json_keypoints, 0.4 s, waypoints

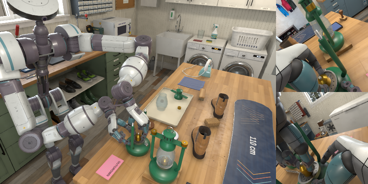R 698 99 54, 81 31 -49, 36 -93 0, 32, tips 27 22 153, 25 95 155, 9 54 91. L 738 120 92, 0 1 -100, -98 -21 0, 15, tips 22 -34 152, 24 -84 154, 9 -55 87. Base. Camera 1193 -442 772, -56 66 -50, 75 66 4
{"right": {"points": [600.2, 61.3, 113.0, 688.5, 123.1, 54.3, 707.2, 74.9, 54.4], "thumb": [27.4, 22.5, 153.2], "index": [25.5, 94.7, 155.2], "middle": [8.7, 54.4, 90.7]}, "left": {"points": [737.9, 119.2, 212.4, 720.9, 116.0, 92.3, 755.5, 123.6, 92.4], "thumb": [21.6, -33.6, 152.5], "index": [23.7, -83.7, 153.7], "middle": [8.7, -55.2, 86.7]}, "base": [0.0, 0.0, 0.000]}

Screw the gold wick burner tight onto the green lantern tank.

{"right": {"points": [602.7, 61.7, 102.0, 689.2, 123.8, 41.0, 708.0, 75.6, 40.4], "thumb": [21.0, 21.6, 153.1], "index": [21.9, 93.6, 154.8], "middle": [8.7, 54.4, 90.5]}, "left": {"points": [739.7, 119.5, 211.2, 730.1, 117.9, 91.2, 749.6, 122.2, 91.2], "thumb": [18.3, -46.7, 149.9], "index": [27.1, -70.4, 151.1], "middle": [8.7, -55.2, 86.3]}, "base": [0.0, 1.0, 0.000]}
